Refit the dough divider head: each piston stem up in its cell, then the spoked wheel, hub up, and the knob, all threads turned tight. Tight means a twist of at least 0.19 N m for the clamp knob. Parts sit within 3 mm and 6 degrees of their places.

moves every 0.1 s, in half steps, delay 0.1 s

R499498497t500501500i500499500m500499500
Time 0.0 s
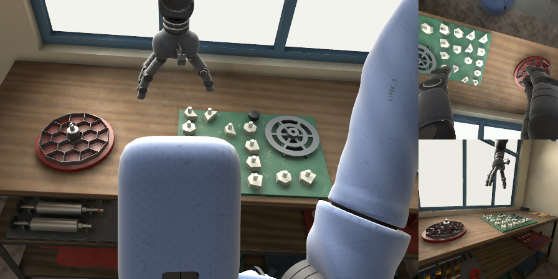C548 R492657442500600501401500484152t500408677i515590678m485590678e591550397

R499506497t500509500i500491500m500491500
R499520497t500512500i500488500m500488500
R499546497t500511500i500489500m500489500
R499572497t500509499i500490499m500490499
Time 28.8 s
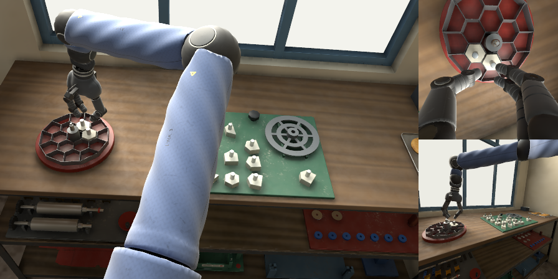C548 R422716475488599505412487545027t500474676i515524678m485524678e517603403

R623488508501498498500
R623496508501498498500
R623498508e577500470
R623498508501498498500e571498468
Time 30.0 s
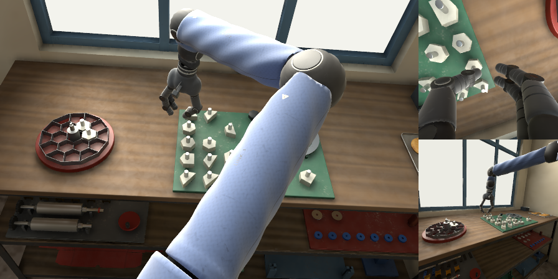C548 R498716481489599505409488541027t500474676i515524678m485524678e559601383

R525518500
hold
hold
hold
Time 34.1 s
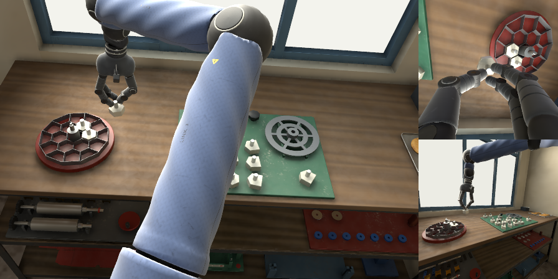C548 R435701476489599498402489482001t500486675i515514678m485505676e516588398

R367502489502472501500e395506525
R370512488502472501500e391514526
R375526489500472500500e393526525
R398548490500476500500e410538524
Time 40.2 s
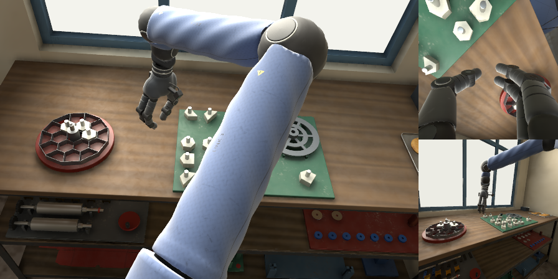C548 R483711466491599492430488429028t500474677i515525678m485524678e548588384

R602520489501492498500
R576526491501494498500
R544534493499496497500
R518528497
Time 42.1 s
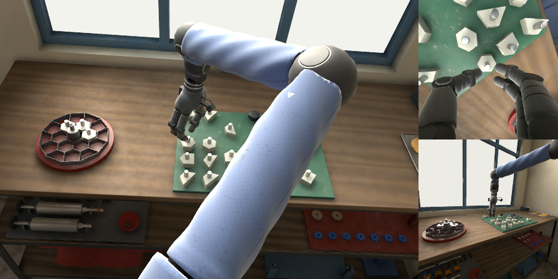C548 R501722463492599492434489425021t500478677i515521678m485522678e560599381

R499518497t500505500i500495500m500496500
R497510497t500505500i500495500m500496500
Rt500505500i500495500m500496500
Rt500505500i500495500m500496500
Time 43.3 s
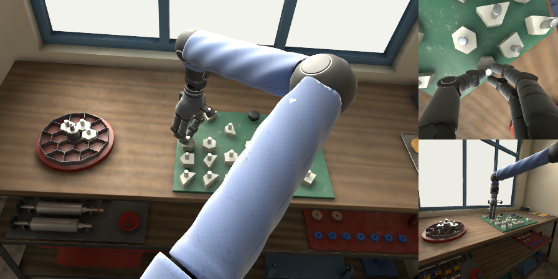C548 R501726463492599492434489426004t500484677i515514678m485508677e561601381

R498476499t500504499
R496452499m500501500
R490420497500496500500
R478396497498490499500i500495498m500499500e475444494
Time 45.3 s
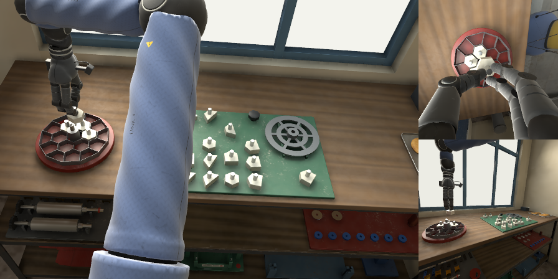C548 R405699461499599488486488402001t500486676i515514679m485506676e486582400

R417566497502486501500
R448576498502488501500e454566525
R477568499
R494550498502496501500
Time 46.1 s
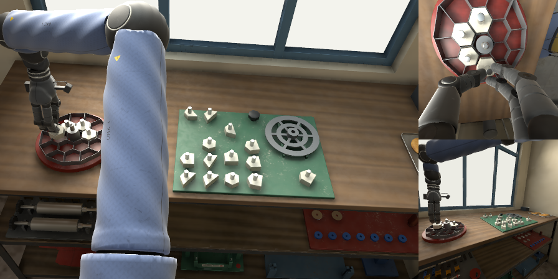C548 R392718461500599489496489401001t500486676i515514679m485506676e475594405

R498498499
hold
hold
R501498498t500505498i500490496
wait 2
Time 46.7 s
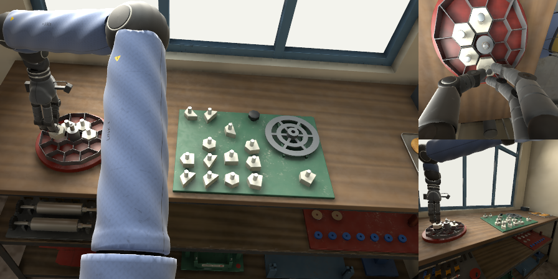C548 R392718461500599489496489401001t500486676i515513679m485506676e475595405

hold
R498500499498498499500
R500502500492496498500
R500506500492494498500
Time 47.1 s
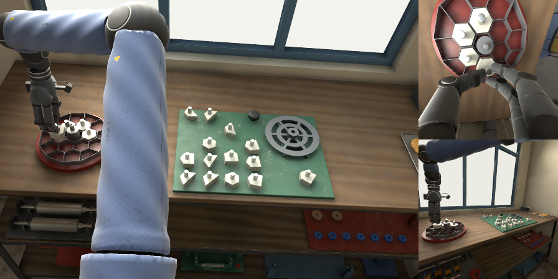C548 R393718461501599486497486401002t500485676i515513678m485506676e473595405

R498508499
R499510497498500499500
R499510496
R499510497
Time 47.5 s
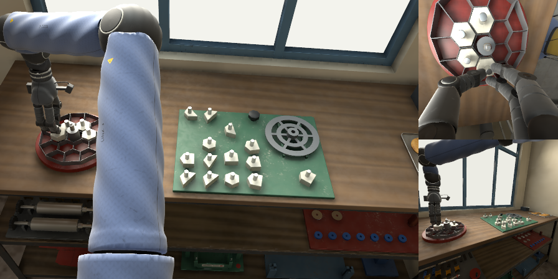C548 R393721461501599484498484401002t500485676i515513678m485506676e472597406

R499508497
R499508497
R499510497
R501510498
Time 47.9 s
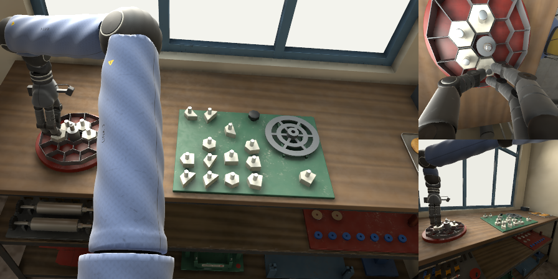C548 R393723461501599484498484401002t500485676i515513678m485506676e471599406

R498508499
R498504499
hold
hold
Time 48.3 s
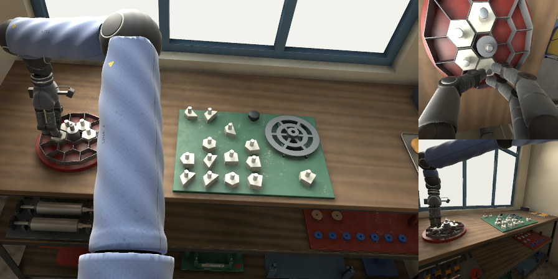C548 R393724461501599484498484401002t500485676i515514679m485506676e471599406

Rt500503499i500494498
Rt500501500i500499500
Rt500499500i500501500m500502500
Rt500497500i500503500m500503500
Rt500496500i500504500m500505501
Rt500492500i500507500m500511501
Rt500490500i500509499m500515501
Rt500491500m500513501
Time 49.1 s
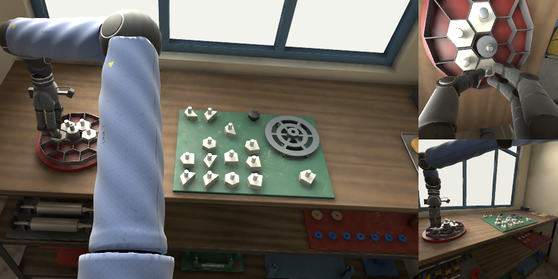C548 R393725461501599484498484401014t500480676i515519679m485513677e471600406

Rt500493500m500509501
Rt500497500
R499488497t500500501
R499464497
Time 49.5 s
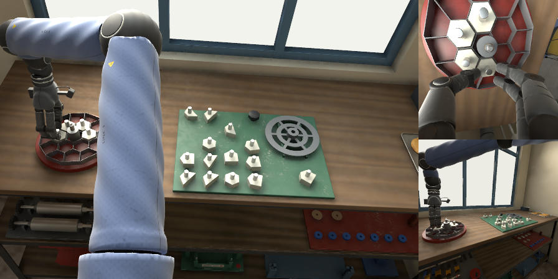C548 R393725461501599484498484401029t500473676i515525678m485523678e471599406

R515440499
R545428498t500501500
R578434498502498501500i500499500
R608454499
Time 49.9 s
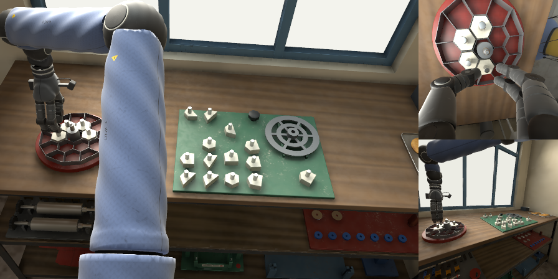C548 R399713461501599485498485401029t500473677i515525678m485524678e481590403

R622474499e597472485
R626490500e595480484
R624494500500500500500e592486483
R626498499e592492481
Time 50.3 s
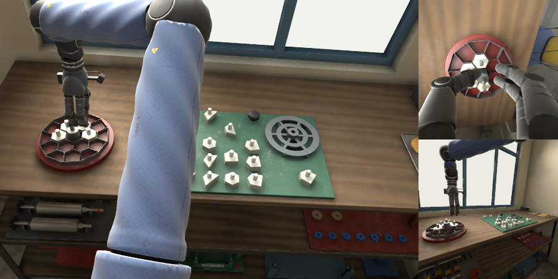C548 R424708462500599486499486401028t500473677i515524678m485524678e502584400

R626498499e589494478
R626496500503498499500e586494475
R624496500e583494472
R624498500e578496473
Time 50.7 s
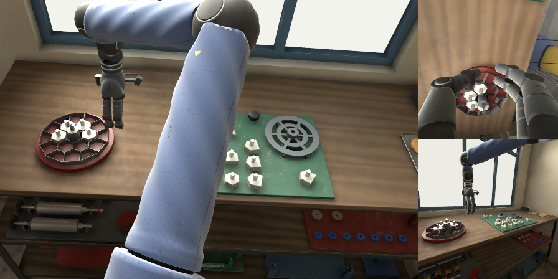C548 R451708462500599487500487401028t500473677i515524678m485524678e522582393

R625498498500500500500e576498472
R626498500e573498469
R626496500e569500468
R624498500503498499500e573512469
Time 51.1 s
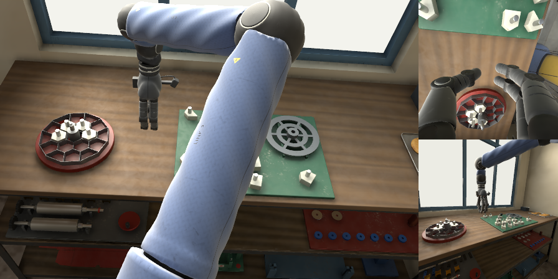C548 R478708462500599487500487401028t500473677i515524678m485524678e539581386

R624500500e581532471
R624506500e574532471
R618516500e556524476
R599528500501500498500e542522482
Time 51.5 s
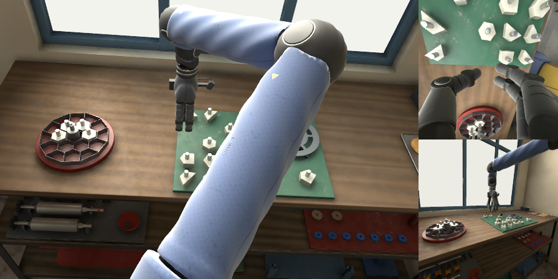C548 R505710462499599488501488401028t500473677i515524678m485524678e555585379

R570536499e530526491
R539540498e520534502
R513530498e515536507
R503514499
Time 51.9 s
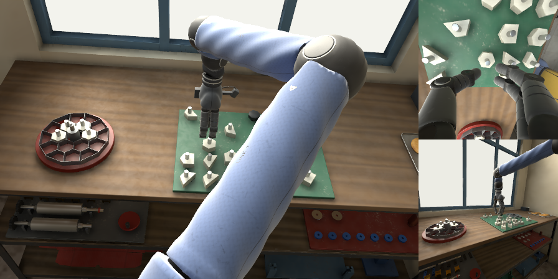C548 R518718462500599488501488401028t500473677i515524678m485524678e560591378

hold
hold
hold
R499498497
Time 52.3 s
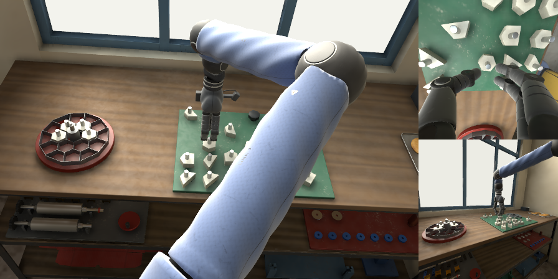C548 R519719462500599488501488401028t500473677i515524678m485524678e560592378

R499500497t500504500i500497501m500498501
R499510497502500501500t500506500i500496501m500496501
R499520496i500495500m500496500
R499526496t500506500i500494500m500494500
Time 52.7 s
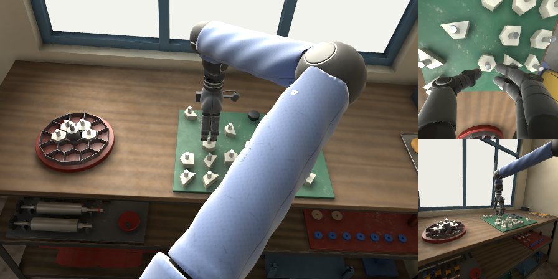C548 R519721462500599489501489401022t500477677i515522679m485522678e561593378

R499526497t500506500i500494500m500494500
R496520499t500506500i500494500
R497512497t500506500i500494500m500494500
Rt500506500i500494500m500494500
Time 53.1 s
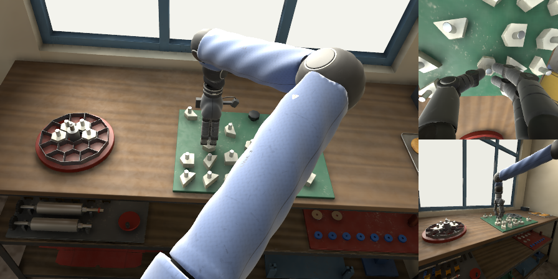C548 R519726462500599489501489401009t500484677i515516679m485516678e562596379

R499498497t500501500i500499500m500494500
Ri500500499m500494500
Rt500504498i500495498m500498499
Rt500507497i500492497m500498498
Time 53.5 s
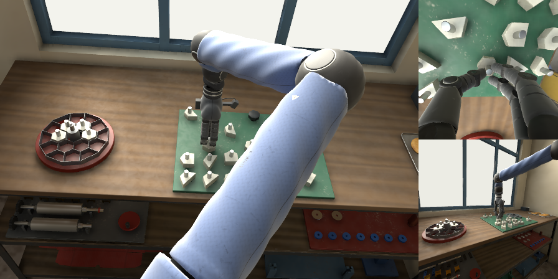C548 R519726462500599489501489401005t500485677i515515679m485509679e562596379

Rt500510496i500490497m500497497
Rm500497498
hold
hold
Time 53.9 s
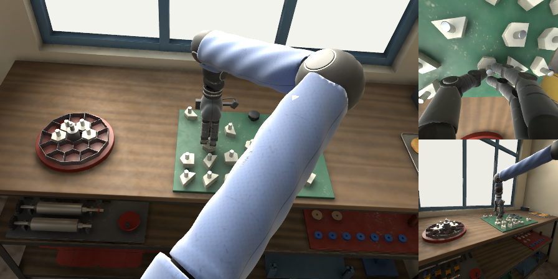C548 R519726462500599489501489401001t500487676i515515679m485506676e562596379

R498494499i500489496
R498476499
R494452498500498500500
R466434493500488500500
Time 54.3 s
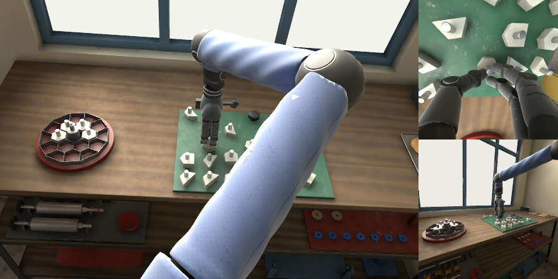C548 R519724462500599489501489401000t500488676i515515679m485506676e562594378

R430428488500478500500e460456508
R395444487501468498500e440458523
R375466485501462498500e428470534
R364488484498458499500e422482540
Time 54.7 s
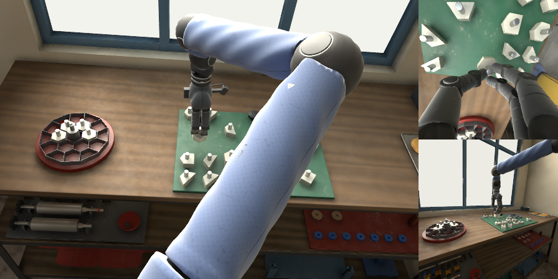C548 R503712460502599490519490402000t500488676i515515679m485506676e551585381

R364496484497458501500e420488540
R363496483499456502500e416490540
R363496481500454500500e413490537
R363496481500454500500e407490535
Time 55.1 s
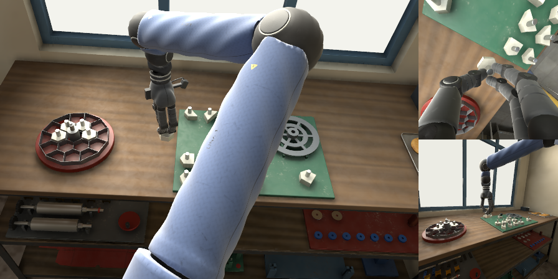C548 R475711457506599490548489413000t500488676i515515679m485506676e533581388

R363496481500454500500e404492532
R364496484499456502500e402492530
R364498484499456502500e399494526
R364498484502458501500e396498523
